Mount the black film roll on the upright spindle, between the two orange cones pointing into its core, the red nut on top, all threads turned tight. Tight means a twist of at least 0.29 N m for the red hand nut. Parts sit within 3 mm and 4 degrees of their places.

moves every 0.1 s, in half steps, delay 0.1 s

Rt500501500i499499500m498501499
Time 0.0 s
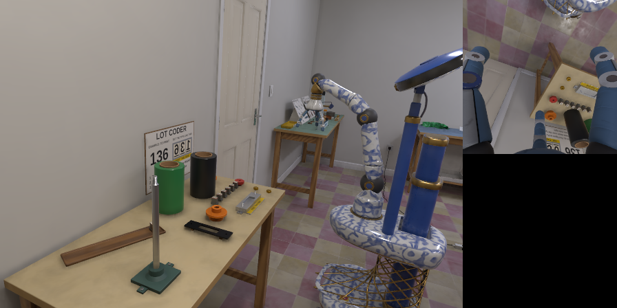C516 R616576674500600501446501416142t500418647i571541647m429541647e670553628

Rt500503500i495497501m492505495
Rt500521506i480488506
Rt500530507i480488505
Rt500530506i480488504
Rt500530502i479488502
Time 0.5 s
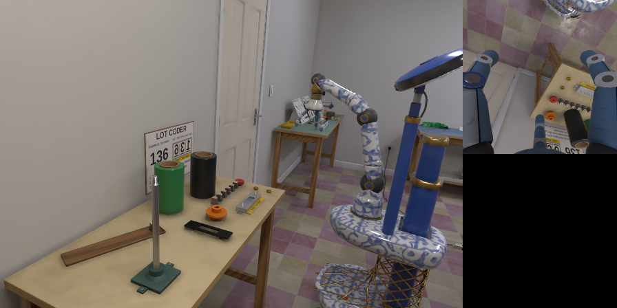C516 R616576674500600501446501416125t500441653i554531652m422545642e670553628

Rt500526499i479489500m499500500
Rt500521498i480489498
Rt500515496i485492497
Rt500510496i489494496
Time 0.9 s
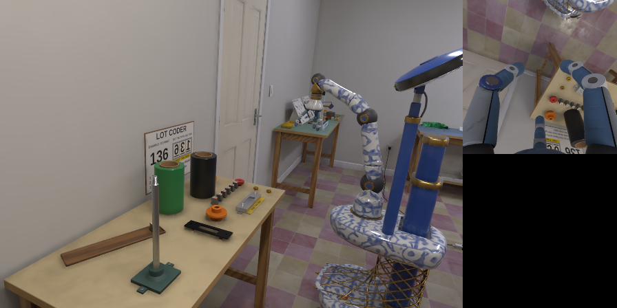C516 R616576674500600501446501416088t500471652i531518652m421546642e670553628

Rt500510495i492495496
Ri494496496
Ri496498498
Ri498499499
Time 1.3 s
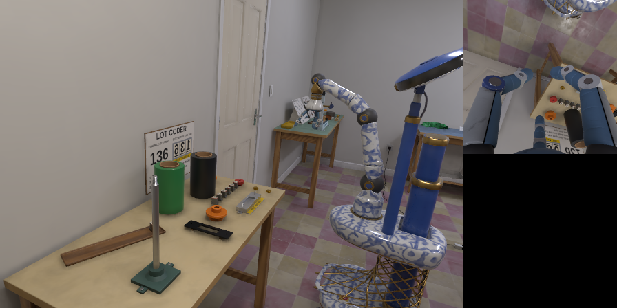C516 R616576674500600501446501416073t500482647i520512647m421546642e670553628

R500496500
R500490500e500490500
R500482500e502480498
R500474500e502470498
